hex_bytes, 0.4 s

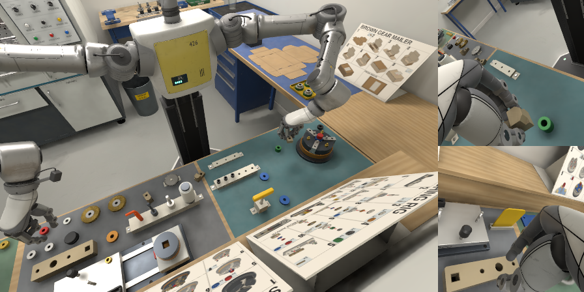R -530 563 195, 1 100 0, -28 0 -96, 10, tips 16 33 135, 17 71 136, 7 47 81, -11 43 71. L 253 613 582, 0 100 1, 100 0 4, 17, tips 15 -32 134, 26 -65 135, 7 -64 135, -11 -47 60. Camera 732, -5 75 66, 100 6 0

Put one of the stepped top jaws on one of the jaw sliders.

7FF800800800800800E5C8008008008008008008008008008008008007F99D47997F67FB445FB180080C7FF800800800800800800800800800
